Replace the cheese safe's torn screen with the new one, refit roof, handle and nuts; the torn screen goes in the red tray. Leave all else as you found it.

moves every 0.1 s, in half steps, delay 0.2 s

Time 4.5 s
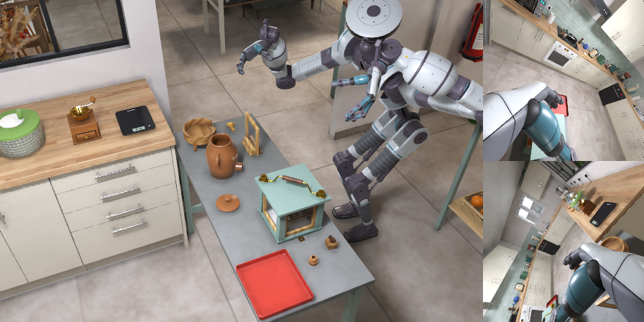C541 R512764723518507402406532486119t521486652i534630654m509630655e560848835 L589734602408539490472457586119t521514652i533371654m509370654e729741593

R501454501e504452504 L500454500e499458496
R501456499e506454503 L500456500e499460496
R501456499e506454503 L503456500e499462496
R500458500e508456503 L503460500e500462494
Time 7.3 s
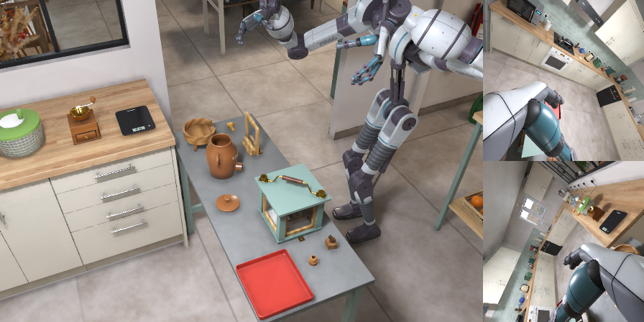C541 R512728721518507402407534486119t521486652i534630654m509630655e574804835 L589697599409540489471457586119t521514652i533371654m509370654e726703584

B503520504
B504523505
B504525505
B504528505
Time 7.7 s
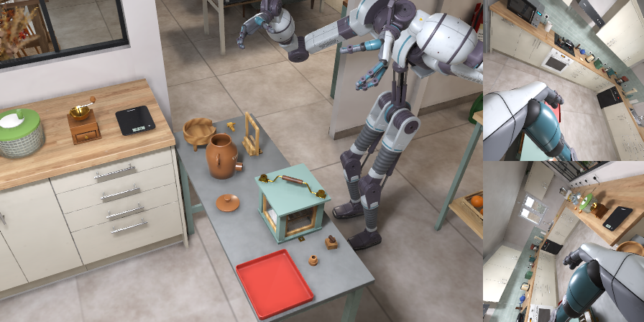C541 R513728710519507402407534484119t521486652i534630654m509630655e574804825 L591697590409540488470457585119t521514652i533371654m509370654e729703576

B504530506
B504532507
B504533507
B505535507
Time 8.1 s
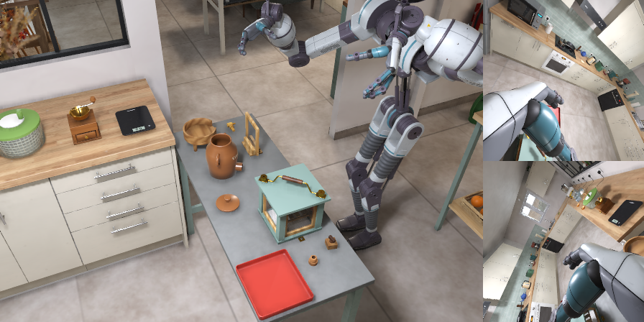C541 R515728695521507402407534483119t521486652i534630654m509630655e574804810 L595697575409540487469457585119t521514652i533371654m509370654e734703564

B505536507
L499500499 B505537507
B505538508
B506539508
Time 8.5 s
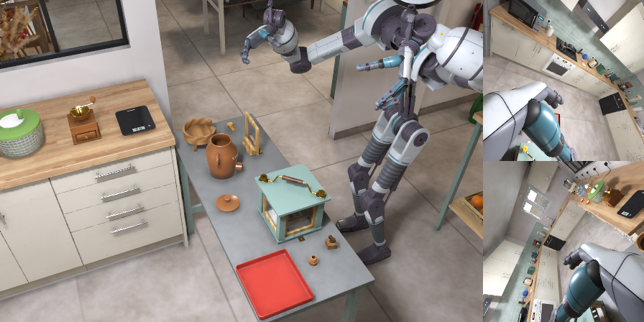C541 R517728678522507403408534481119t521486652i534630654m509630655e574804796 L600697560409540485467457584119t521514652i533371654m509370654e738703553

B506539508
B505539508
B505539508
B505539507
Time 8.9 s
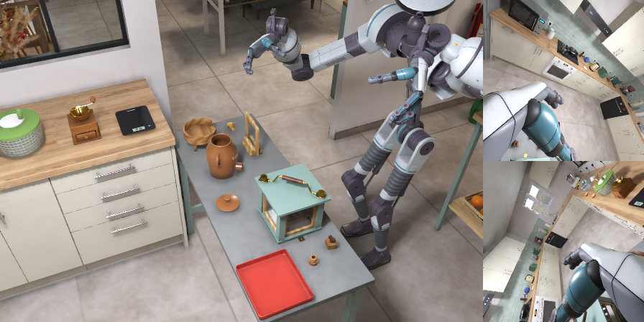C541 R521727657525507403408534479119t521486652i534630654m509630655e574804777 L606697541410540483465457583119t521514652i533371654m509370654e744703538

B505538507
B505537508
B505535508
B505534507
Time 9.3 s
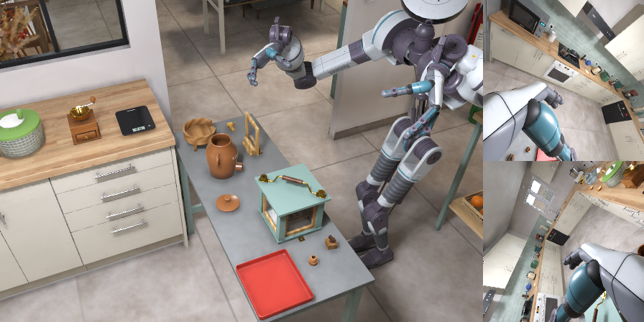C541 R525728634527507404409534477119t521486652i534630654m509630655e576804752 L614697520410540481463457582119t521514652i533371654m509370654e753703518

B505532506
B504530506
B504528506
B504526505
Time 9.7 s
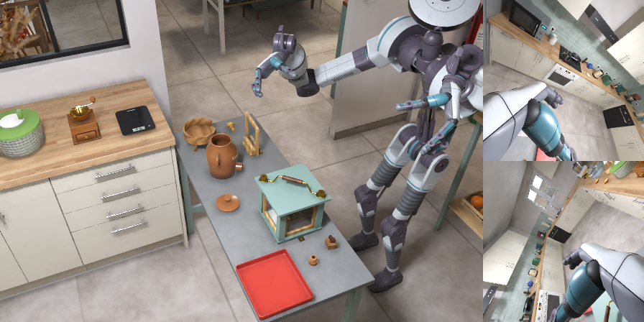C541 R529728615529507405409534475119t521486652i534630654m509630655e577804736 L620697504411540479462457582119t521514652i533371654m509370654e759703506

B503524504
B503521504
B503518504
B502516503
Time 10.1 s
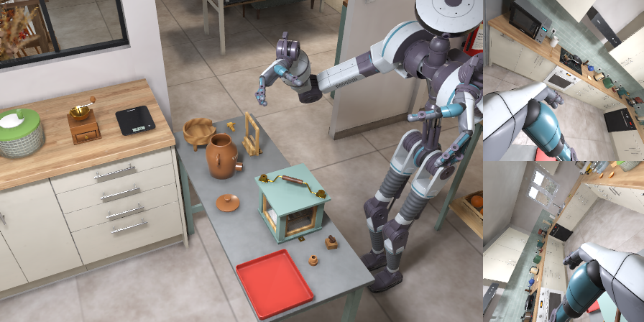C541 R532727603531507405410534473119t521486652i534630654m509630655e578804726 L624697493411540478460457581119t521514652i533371654m509370654e762703498

B501513503
B501509502
B501506501
hold
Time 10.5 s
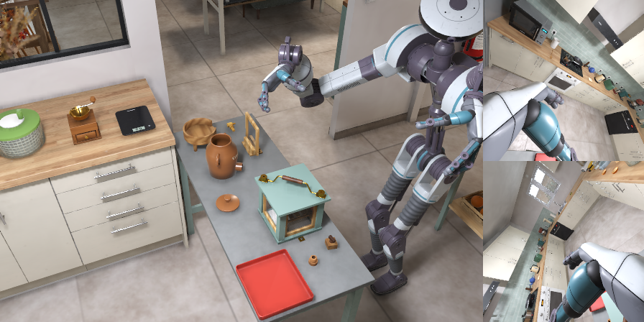C541 R534728595531507405410534472119t521486652i534630654m509630655e579804718 L627698485411540477460457581119t521514652i533371654m509370654e766703492

hold
hold
hold
hold
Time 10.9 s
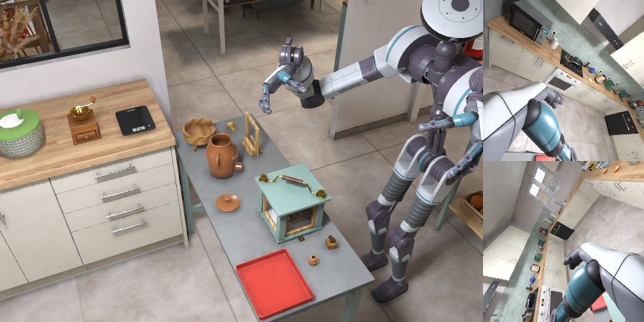C541 R534728593532507405410534472119t521486652i534630654m509630655e579804717 L628697484411540477460457581119t521514652i533371654m509370654e766703490

hold
hold
hold
hold
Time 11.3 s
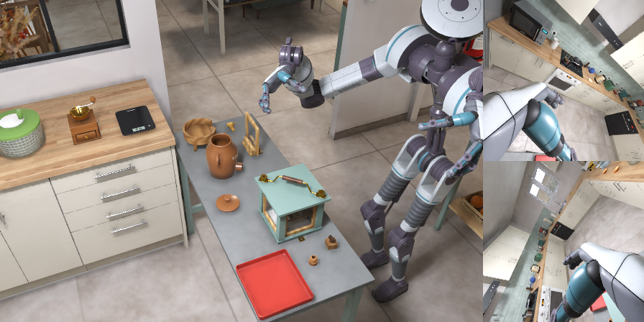C541 R535727593532507405410534472119t521486652i534630654m509630655e579804717 L628697484411540476459457581119t521514652i533371654m509370654e766703490

R496514501507498504500t500502501i500498501m500498500 L493518499499504496500t500498501i501505501m500502500
R493528499516496510500t500505501i500494501m500494500 L483542494499510490500t500495501i501508501m500506500
R489544497523496514500t500508501i500491501m500491500 L472568489499518484500t500492501i500510500m500509500
R486554497528496517500t500510501i500491500m500490500 L465584487499522479500t500490501i500510500m500510500e486538483
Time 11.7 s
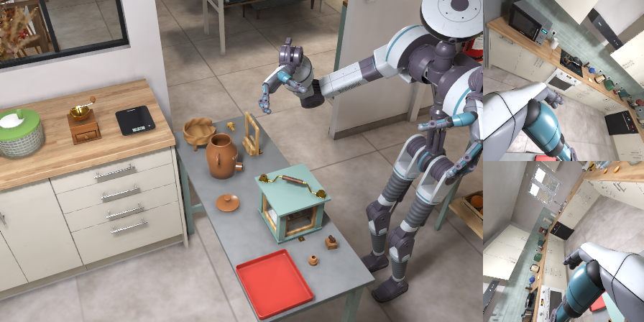C541 R534729593532509406410533472119t521487652i534630654m509630655e579803717 L628699484411541477460458581119t521513652i533372654m509370654e766704490

R486558497532494519500t500511501i500493499m500490500 L459594493497526477500t500489501i500510500m500510500e485526487
R487556499532492519500i500493499m500490500 L458594503494528477500i500510500m500510500
R487556499532494519500i500492500m500489500 L456592513494528477500i500511500m500511500
R489560497531494517500t500502498i500491500m500489500 L455592517494528477500t500498498i500511500m500511500
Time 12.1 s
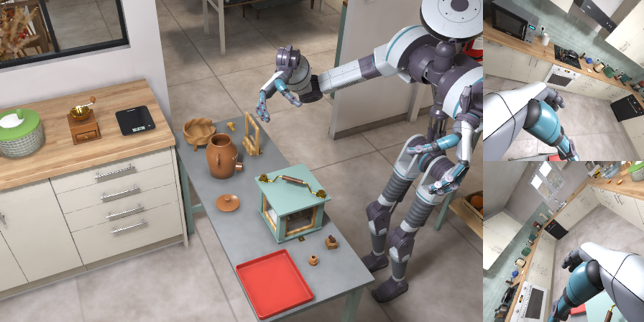C541 R531742593533535412407526475095t522500655i534616655m509616654e576797722 L619719483417555493470465589093t522500655i534387655m509384654e762713486

R489550497525494514500t500505499i500490500m500489500 L460576517494526483500t500495499i500511500m500511500
R490540499521496513500t500509500i500490500m500489500 L467556518496522487500t500491500i500510500m500511500e486484497
R493534499518498513500t500510500i500489500m500489500 L472548522496518490500t500490500i500510500m500511500e491438508
R496536501520496511500t500511500i500489500m500489500 L470550527494520489500t500489500i500505500m500511500e487408515
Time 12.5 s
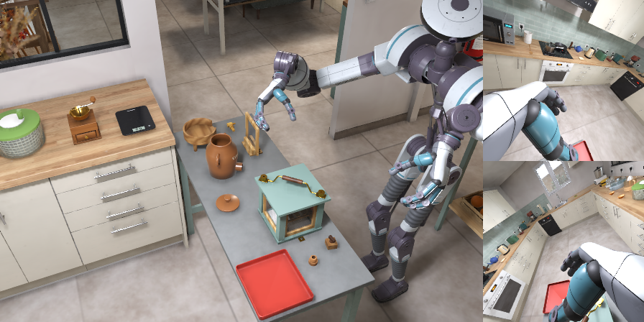C541 R529755593532556423405521476077t522505653i534604655m509602655e574793723 L611738487426566507484473595074t522495653i534402655m509398654e755717482

R493546499524494513500t500510500i500489500m500495500 L464560535494524486500t500490500i500505500m500505500e472398517
R490556496527494516500t500510500i500495500m500495500 L457566539493528484500t500490500i500503500m500505500e456418510
R486562494530494516500t500510500i500496500 L455570542493532484500t500489500i500503500e443444503
R487564493530494516500t500507499i499494499m500495499 L455572545493532484500t500492499i500505499m500506499
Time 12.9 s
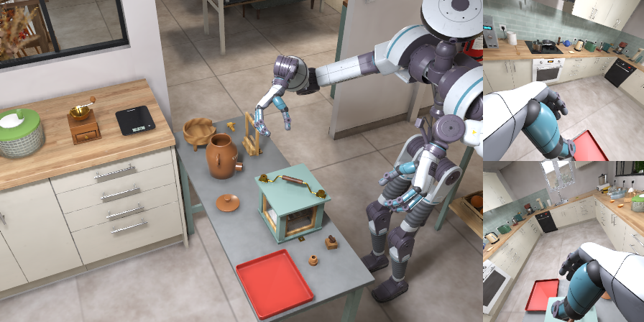C541 R528763593529569433404516475054t522517653i534592655m509591655e573790723 L606749493433573514495477597054t522483653i534409655m509409655e751701485

R490560493530494519500t500499500i500498500m500499500 L456566552492532486500t500500499i500501500m500501500
R492566494531494517500t500501500 L460564559489534486500t499500500
R490568496531494517500t500505500i500499500m500498500 L462560563487536487500t500494500i500502500m500502500
R490568496531494517500t502523495i499490497m500490497 L460558565489536489500t502476495i499511498m500510497
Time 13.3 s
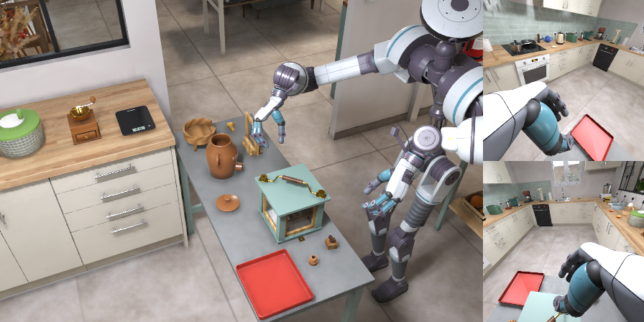C541 R525780592521587455404509473042t522524653i533587655m509588654e570787720 L595767505449583524519484597041t522475653i534413654m509413654e732686486

R492572494531492517500t500502500i500501500m500501500 L461558566489534489500t500499500i500499500m500499500
R490570493531492517500 L464556566489534489500
R489570494531494517500 L469550568487534490500
R492568494530494516500e490494476 L471548571487534490500
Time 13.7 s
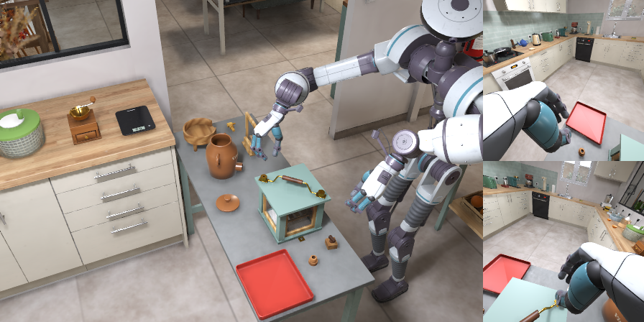C541 R522796592511597477405504469029t522535652i533584654m509584653e569787716 L588780519464589527543490590027t522464652i533417654m509416653e712678488

R494554494524494513500 L474546571487536490500
R494536497517496509500 L474544571486536491500
R499516499508498506500 L476540569484534493500e419508512
Re500504497 L480540571484534493500e431536498
